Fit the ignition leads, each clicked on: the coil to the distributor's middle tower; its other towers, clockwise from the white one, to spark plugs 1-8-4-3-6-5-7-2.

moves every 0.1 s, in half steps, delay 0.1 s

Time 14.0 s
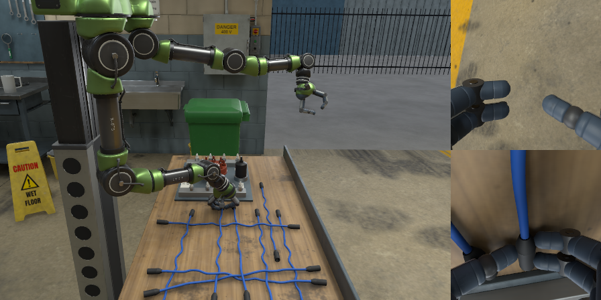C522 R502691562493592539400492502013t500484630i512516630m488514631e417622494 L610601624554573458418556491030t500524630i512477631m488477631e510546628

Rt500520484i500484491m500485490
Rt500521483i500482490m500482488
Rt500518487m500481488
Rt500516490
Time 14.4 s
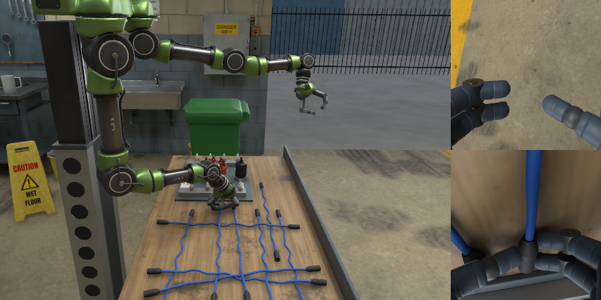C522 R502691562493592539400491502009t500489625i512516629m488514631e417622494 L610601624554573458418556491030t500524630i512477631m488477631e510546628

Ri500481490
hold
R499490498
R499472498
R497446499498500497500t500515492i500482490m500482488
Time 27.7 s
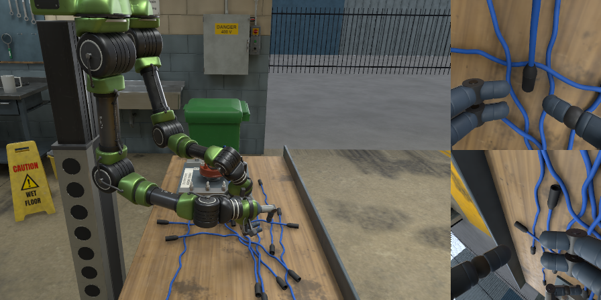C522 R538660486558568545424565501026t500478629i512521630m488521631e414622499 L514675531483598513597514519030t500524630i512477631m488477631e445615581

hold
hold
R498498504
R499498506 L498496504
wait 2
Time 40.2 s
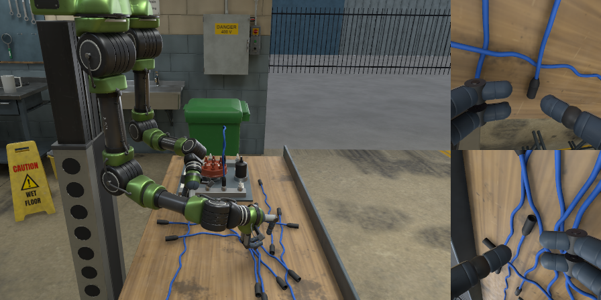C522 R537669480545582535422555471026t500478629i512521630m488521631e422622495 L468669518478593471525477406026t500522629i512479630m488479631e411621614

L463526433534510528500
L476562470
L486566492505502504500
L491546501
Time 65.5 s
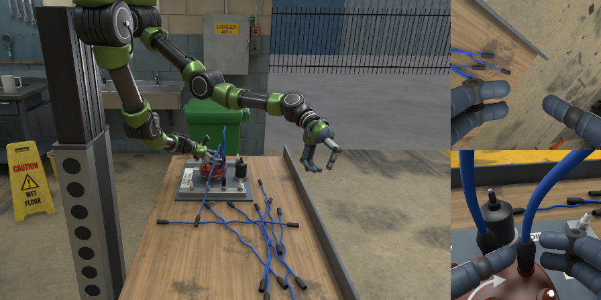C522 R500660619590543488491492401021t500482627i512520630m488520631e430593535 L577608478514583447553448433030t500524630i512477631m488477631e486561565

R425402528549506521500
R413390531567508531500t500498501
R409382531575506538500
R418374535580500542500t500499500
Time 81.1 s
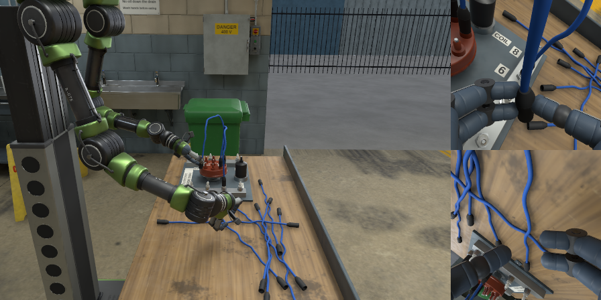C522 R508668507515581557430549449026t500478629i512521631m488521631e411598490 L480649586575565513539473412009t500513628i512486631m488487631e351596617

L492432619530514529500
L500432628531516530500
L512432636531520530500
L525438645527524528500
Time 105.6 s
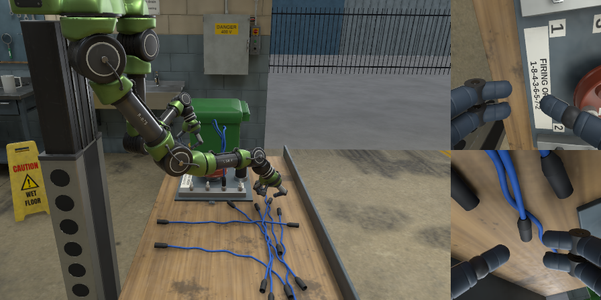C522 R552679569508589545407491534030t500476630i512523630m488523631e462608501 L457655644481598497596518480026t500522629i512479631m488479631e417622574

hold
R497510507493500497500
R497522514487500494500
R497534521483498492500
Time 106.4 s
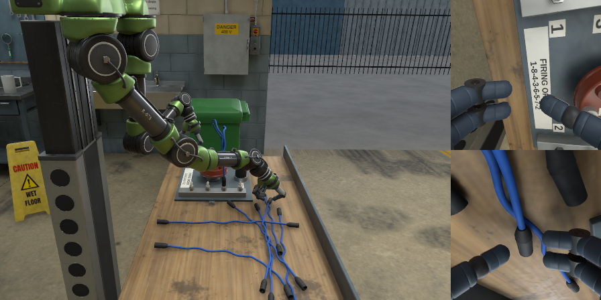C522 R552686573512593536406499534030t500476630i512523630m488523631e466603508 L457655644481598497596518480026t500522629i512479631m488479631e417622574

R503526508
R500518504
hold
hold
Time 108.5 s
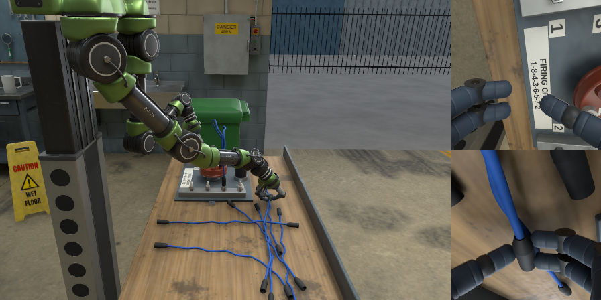C522 R553686575513593535406500534013t500483629i512512632m488514630e468601510 L457655644481598497596518480026t500522629i512479631m488479631e417622574

R499464498t500522483i500481487m500482489
R499474498
Rt500519487
R499492498t500517489i500479485m500481488
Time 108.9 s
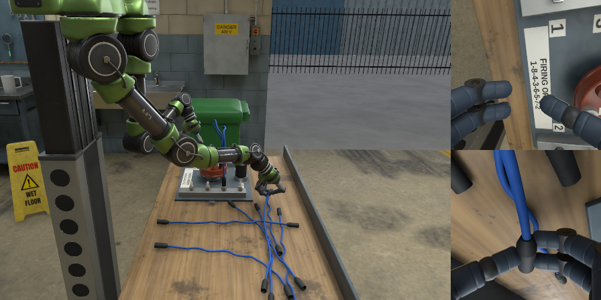C522 R553680575513593535406500534009t500488624i512514632m488513631e466603508 L457655644481598497596518480026t500522629i512479631m488479631e417622574

Rt500517490
hold
hold
R492500498502496492500
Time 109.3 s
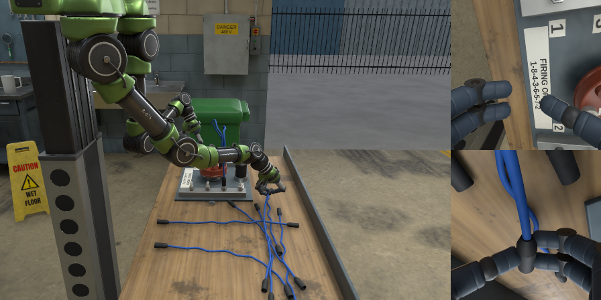C522 R553680575513593535406500534009t500488624i512514632m488513631e465603508 L457655644481598497596518480026t500522629i512479631m488479631e417622574

R483502499504490483500
R467502497508482471500
R454496494509474461500
R432490489510464451500
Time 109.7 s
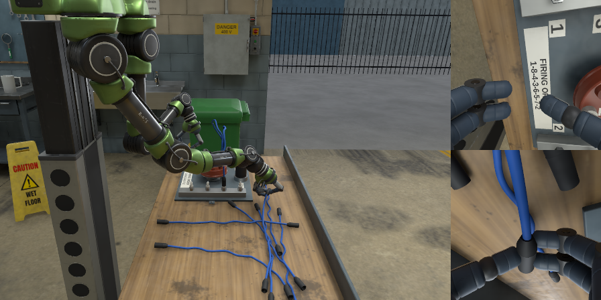C522 R551680575520590539404509528009t500488624i512514632m488513631e461607505 L457655644481598497596518480026t500522629i512479631m488479631e417622574

R415484485511456446500
R400480480512450443500
R393480475511444446500
R380486467509436454500t500516491
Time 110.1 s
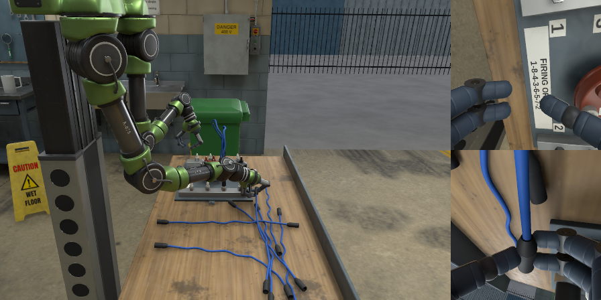C522 R537677573535579551408538505009t500488624i512514632m488513631e442618490 L457655644481598497596518480026t500522629i512479631m488479631e417622574

R375492458507432462500
R381496454505436473500
R395498453502444485500
R402502453500448493500
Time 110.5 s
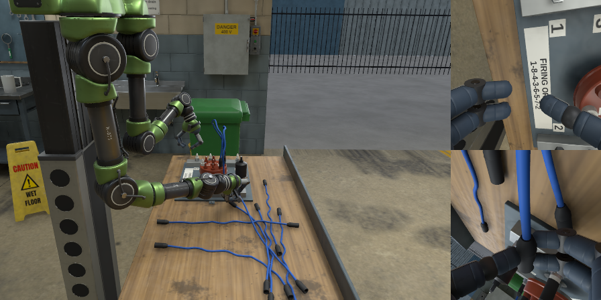C522 R517676566529569566422557474009t500488624i512513632m488513631e424622474 L457655644481598497596518480026t500522629i512479631m488479631e417622574

R396506440496446500500
R384510424490440506500
R376512408481438512500
R377516398473438517500i500478483
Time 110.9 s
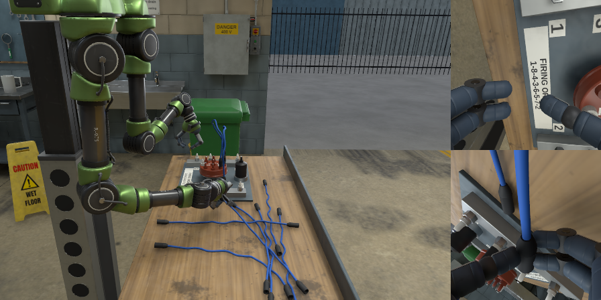C522 R498677556506572569435556448009t500488624i512513632m488513631e413621467 L457655644481598497596518480026t500522629i512479631m488479631e417622574

R385518392464440522500
R395520389457442525500
R405520390450444526500
R417520394446448527500
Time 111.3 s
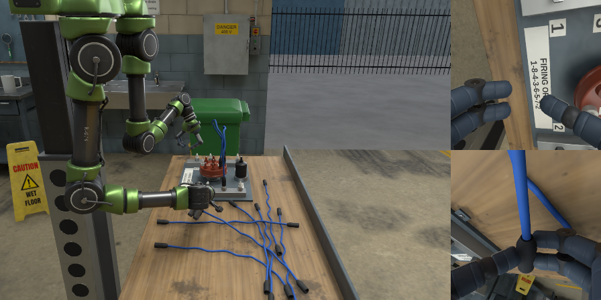C522 R477680537476583549453535419009t500488625i512513632m488513631e404620465 L457655644481598497596518480026t500522629i512479631m488479631e417622574

R431528401451456524500
R447536411458466519500
R462542432472478513500
R474542455485488507500
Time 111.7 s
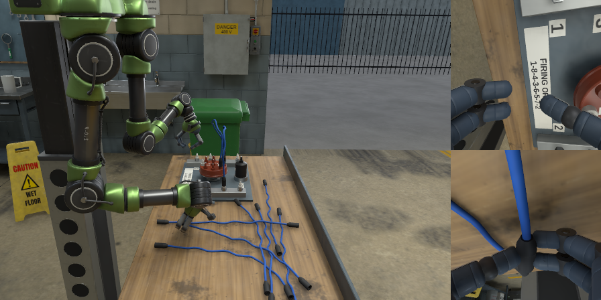C522 R465686519456588517473505404009t500488625i512513632m488513631e404620466 L457655644481598497596518480026t500522629i512479631m488479631e417622574

R485530476
R494516490498498501500
hold
hold
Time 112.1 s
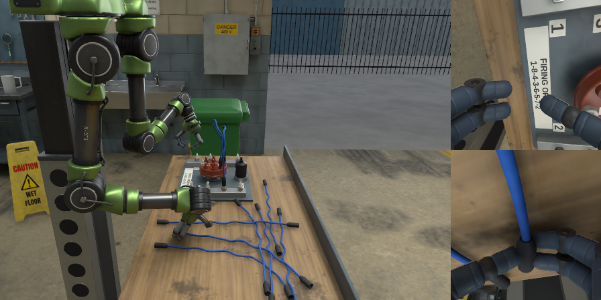C522 R463690515453588512476500403009t500487625i512513631m488513631e404620467 L457655644481598497596518480026t500522629i512479631m488479631e417622574

hold
Rt500513494i500482489m500484490
Rt500505498i500492496m500493497
Rt500499500i500500501m500501500
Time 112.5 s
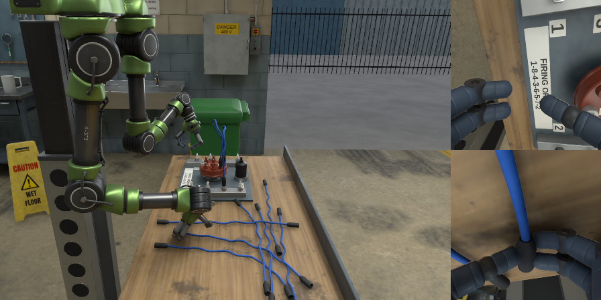C522 R463690515453588511476500403009t500487625i512513631m488513631e404620467 L457655644481598497596518480026t500522629i512479631m488479631e417622574

Rt500499499i500502500m500502500
R499504498t500499499i500504501m500504500
Rt500498499i500505501m500505500
Rt500492501i500513501m500509500
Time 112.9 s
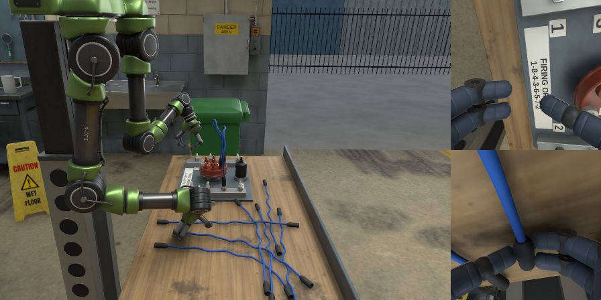C522 R463690515453588511476500403014t500483626i512513630m488515631e404620467 L457655644481598497596518480026t500522629i512479631m488479631e417622574

Rt500490503i500514501
Ri500514501
Rt500498503i500511502m500502500
Rt500502501
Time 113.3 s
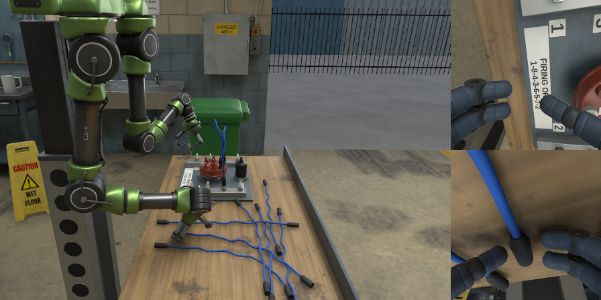C522 R463690514453588511476500403032t500474628i512523629m488523631e404620467 L457655644481598497596518480026t500522629i512479631m488479631e417622574

hold
R500500500t500501500
R508486497i500504503
R520468497i500503503
R542448502510510496500i500499502
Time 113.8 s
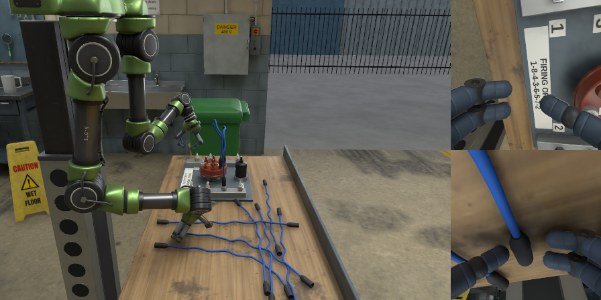C522 R463690514453588511476500403033t500476629i512528630m488523631e405620467 L457655644481598497596518480026t500522629i512479631m488479631e417622574

R563436510518522496500i500495499
R587436519534540490500i500494499
R607444528547554485500
R624456536558564483500
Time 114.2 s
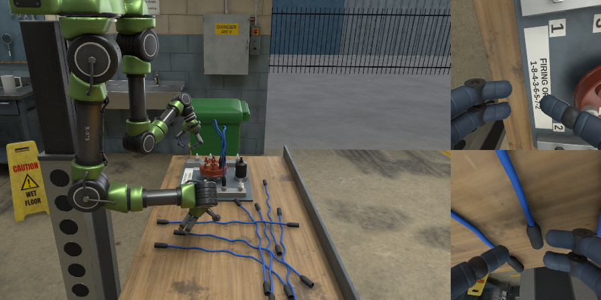C522 R473680516457587524466509406031t500476629i512525631m488523631e407621469 L457655644481598497596518480026t500522629i512479631m488479631e417622574

R634464541561568481500
R644470545562568482500
R647474547563568484500
R648476549561568488500
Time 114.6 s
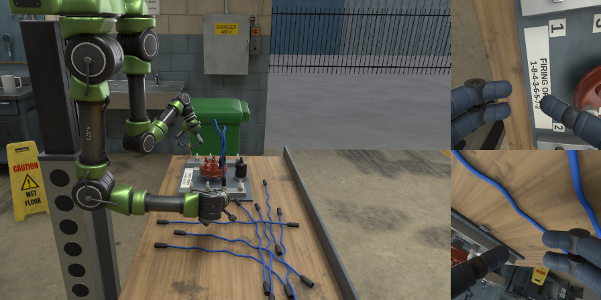C522 R496673524483574565438543435030t500476629i512523631m488523631e410621472 L457655644481598497596518480026t500522629i512479631m488479631e417622574

R643478547557566490500
R624480540548558494500
R603482532538548497500
R576486523528536499500
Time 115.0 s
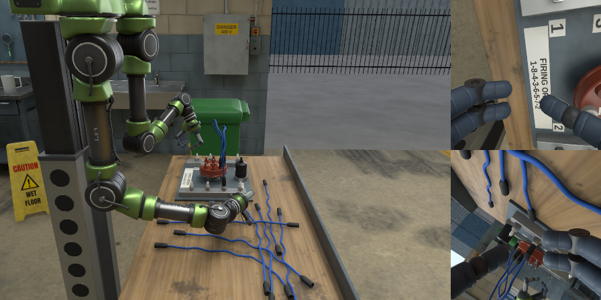C522 R521668533516548587424562480030t500476629i512523631m488523631e419622472 L457655644481598497596518480026t500522629i512479631m488479631e417622574

R551490518519526500500
R528494511
R512496504504508500500
hold
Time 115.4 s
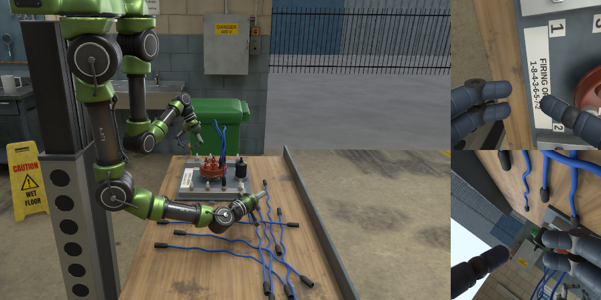C522 R533666537531536588423563502030t500476629i512523631m488523631e424622473 L457655644481598497596518480026t500522629i512479631m488479631e417622574

hold
hold
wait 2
R498500501
R497498502
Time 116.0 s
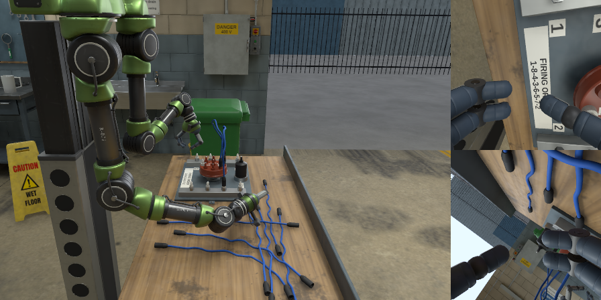C522 R534666537533535588423563503030t500476629i512523631m488523631e424622473 L457655644481598497596518480026t500522629i512479631m488479631e417622574

hold
hold
hold
hold
B495494500
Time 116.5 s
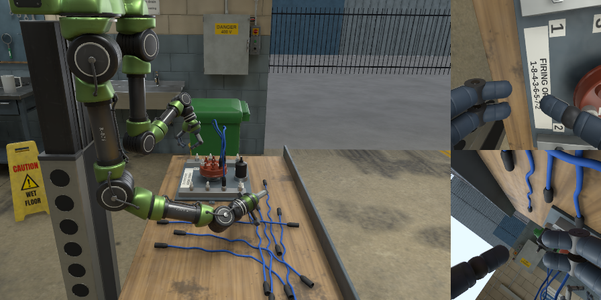C522 R533666537533535588423563503030t500476629i512523631m488523631e424622473 L457655644481598497596518480026t500522629i512479631m488479631e417622574

B487482500
B477469500
B471460500
B468457500
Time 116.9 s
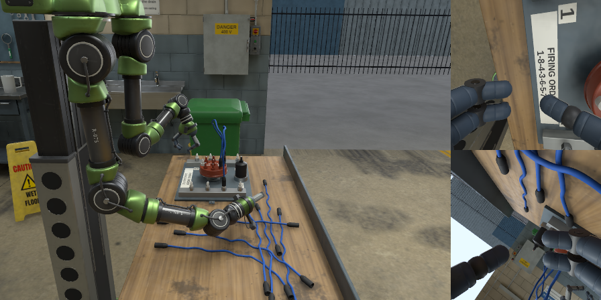C522 R528666530532536588423563503030t500476629i512523631m488523631e419622466 L452656637481598497596518480026t500522629i512479631m488479631e412622567

B471459500
B477468500
B487481500
hold
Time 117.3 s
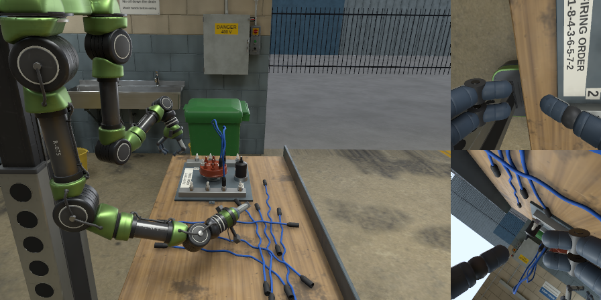C522 R515665511533534588423564504030t500476629i512523631m488523631e408622449 L439654618482598498596517480026t500522629i512479631m488479631e400622550

hold
hold
hold
R495498492
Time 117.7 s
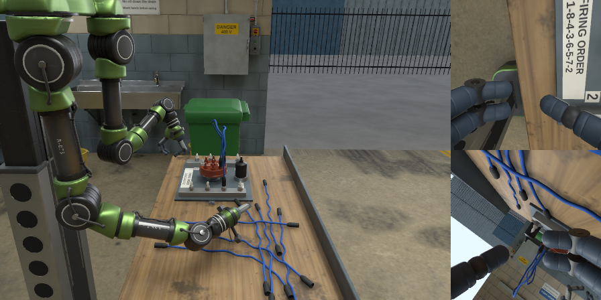C522 R517666513532536588423563503030t500476629i512523631m488523631e407622448 L441656620481598497596518480026t500522629i512479631m488479631e399622549

hold
hold
hold
hold
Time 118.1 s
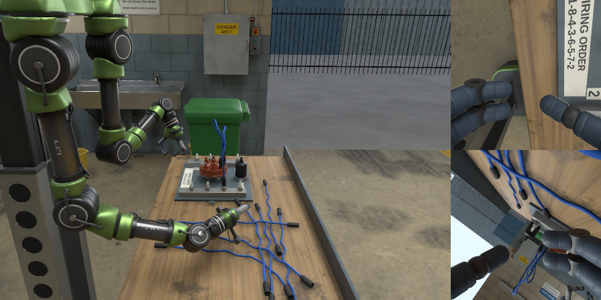C522 R516666512533535588423564503030t500476629i512523631m488523631e407622448 L439655619482598497596518480026t500522629i512479631m488479631e399622549

hold
hold
hold
L507500484499504503500
